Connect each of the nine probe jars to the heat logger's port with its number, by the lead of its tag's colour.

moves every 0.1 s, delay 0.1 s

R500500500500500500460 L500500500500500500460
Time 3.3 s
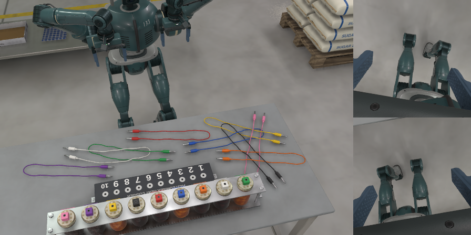C549 R426727525500600500404500471110e357685552 L495729565500600500404500472110e549687616

R501501502501503497460 L498501502500497503460
R504503506503508493460 L495502504500492508460
R509503510507513487460 L489503505501486514460
R517502513510518482460 L482503506502481519460
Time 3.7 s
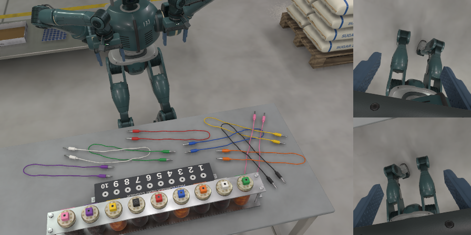C549 R427728527507600503402508479085e355686552 L494730566492600500407492464083e551689617

R523498515514523479460e481511502 L475499504504476524460e513513513
R527493516518527477464e480511504 L471494502506473528466e513514514
R528487514521528476500e480513503 L471488499509472530500e513515512
R529481511524529476500e481514502 L472483495511471531500e513516511
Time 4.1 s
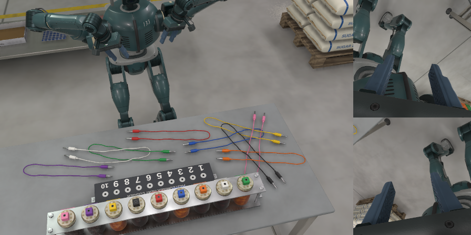C549 R438726534543589516410539521049e347691553 L482729568455589497436465432047e557694622

R528476507527529477500e483513502 L475478490513471531500e511515510
R525472504530528478500e485512503 L479474487515472532500e509514510
R521469499532527478500e486512503 L485470484517473532500e508513509
R518467493534526479500e487511503 L490467481519474532500e507512508
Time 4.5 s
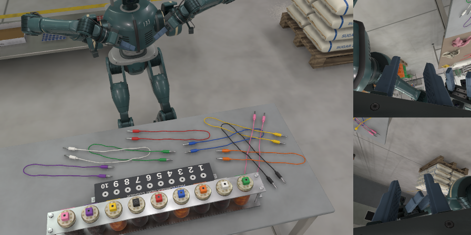C549 R451713536581554521453541578035e338698554 L471716562419556483498469405036e562702628

R513467488536524480500e489510502 L495467478521475533500e507512507
R510466483538523480500 L501467475522475534500e506511507
R505468478540522481500 L508469472524476534500e505510506
R501470474542521481500 L513471471525478535500e504509505
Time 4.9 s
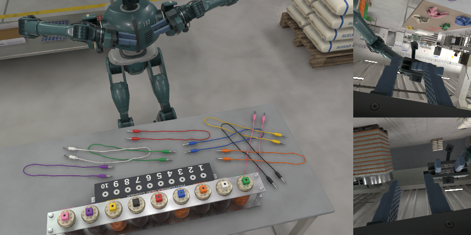C549 R455700530597522511489501599035e335701555 L471703552409524466537506407036e564705630

R497475470542519481500 L519475470526480535500
R493480466543519480500 L524479468527480536500
R490486464544517481500 L529485467527481536500
R486492462544516481500 L532491468527483536500
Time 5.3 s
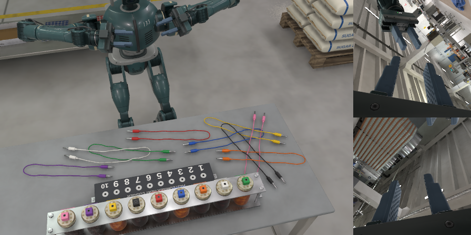C549 R453689514598492482508433573035e331706555 L482693537421493439540569440036e566710632

R484500461545516480500 L536498468529483537500
R482508461545515480500 L537505470529484536500
R481516462545515481500 L537513472528484536500
R480523465545515481500 L537521474529484536500
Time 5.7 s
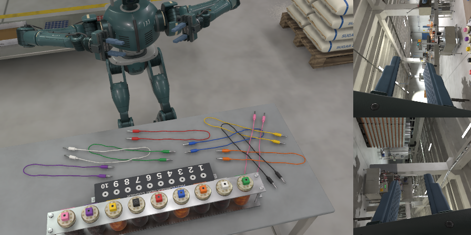C549 R446691499588487455495402520035e329711553 L496694525442487419506598480036e567712632

R479531469545515481500 L536529477529485537500
R479537473545516481500 L534534481529484537500
R480543479544517482500 L531540486529484535500
R480549484544518483500 L528546490530484535500
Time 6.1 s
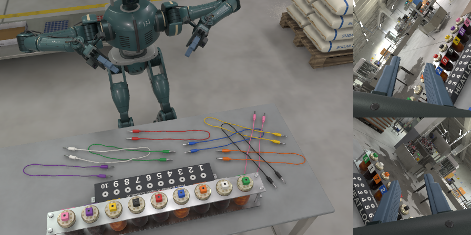C549 R436709485570508429460422452035e328719551 L513710515471505405446581521036e568716631

R480552491543518485500e499502500 L523550495530484534500
R480556498543519486500e499500501 L518553501530484533500
R481553505539519488500 L513551506529484530500
R484550510535518490500 L509548510527485527500
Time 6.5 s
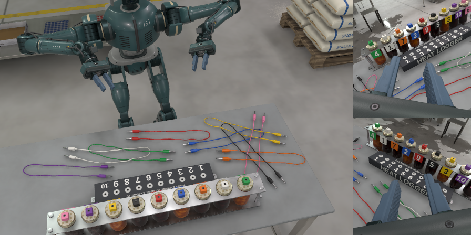C549 R428729484555538426434466433035e328720551 L521730514483534407412537530036e569718630

R487541512529515493500 L505539511522488521500
R490530511522511496500 L503528510517491514500
R494517508513507498500 L501517507511494508500
R498506503505503500500 L500506502504498503500
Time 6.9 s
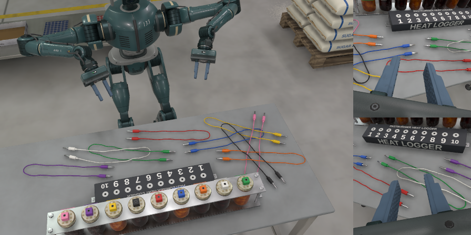C549 R422746489545562436418500442035e328722551 L523746519485557419402501519036e569719629

Le499496501
L500500500
hold
hold
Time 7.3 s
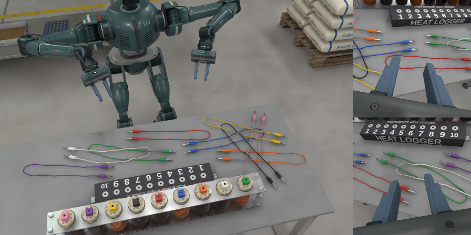C549 R422746489544563436418500443035e328721550 L523746519485558420402500519036e569718629

B503498498
B510494494
B520488487
B529481481
